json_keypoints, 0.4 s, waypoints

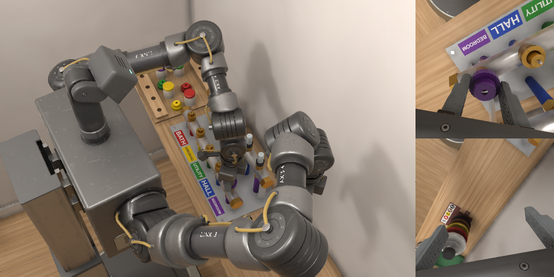R 404 -335 388, 0 0 -100, 76 65 0, 110. L 380 -77 126, 0 0 -100, 74 68 -1, 41. Base. Camera -54 -722 1422, 28 51 -81, 87 -50 -1
{"right": {"points": [404.6, -334.6, 507.6, 354.9, -376.9, 387.7, 454.0, -292.9, 387.4]}, "left": {"points": [380.5, -76.2, 246.4, 402.4, -56.2, 126.3, 357.8, -97.1, 126.6]}, "base": [0.0, 0.0, 0.000]}

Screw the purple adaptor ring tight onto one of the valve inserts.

{"right": {"points": [405.5, -335.1, 507.0, 355.7, -377.4, 387.1, 454.9, -293.3, 386.8]}, "left": {"points": [380.8, -76.5, 248.8, 399.0, -59.7, 128.6, 361.5, -94.1, 128.9]}}
